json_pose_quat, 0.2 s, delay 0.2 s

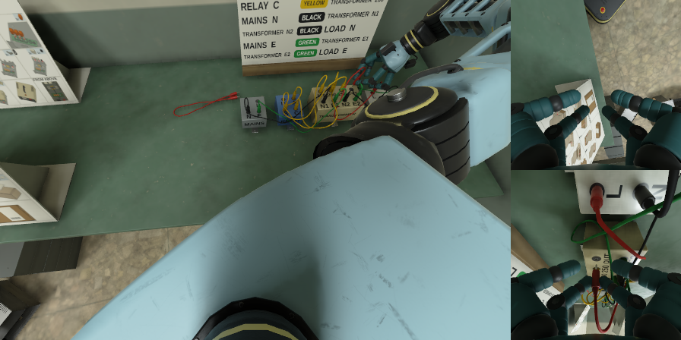R 266 -648 109, 31 40 -87, -82 57 -3, 32, tips 19 -24 109, 19 24 109, -19 11 129, -19 -11 130. L 459 329 326, 0 0 -100, -67 74 0, 32, tips 19 24 109, 19 -24 109, -19 -17 131, -19 17 131. Base. Head -40 68. Camera 96 -38 594, 29 -24 -93, -64 -76 0
{"right": {"position": [0.266, -0.648, 0.109], "rotation": [0.236, -0.453, 0.853, 0.107], "gripper": 0.032, "thumb": [0.019, -0.024, 0.109], "index": [0.019, 0.024, 0.109], "middle": [-0.019, 0.011, 0.129], "ring": [-0.019, -0.011, 0.130]}, "left": {"position": [0.459, 0.329, 0.326], "rotation": [0.001, 0.359, -0.933, -0.001], "gripper": 0.032, "thumb": [0.019, 0.024, 0.109], "index": [0.019, -0.024, 0.109], "middle": [-0.019, -0.017, 0.131], "ring": [-0.019, 0.017, 0.131]}, "base": [0.000, 0.000, 0.000], "head": [-0.700, 1.180]}

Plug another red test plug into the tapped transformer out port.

{"right": {"position": [0.266, -0.648, 0.105], "rotation": [0.208, -0.458, 0.860, 0.087], "middle": [-0.019, -0.005, 0.122], "ring": [-0.019, 0.005, 0.122]}, "left": {"position": [0.460, 0.329, 0.326], "middle": [-0.019, -0.016, 0.131], "ring": [-0.019, 0.016, 0.131]}, "base": [0.000, 0.000, -0.001]}
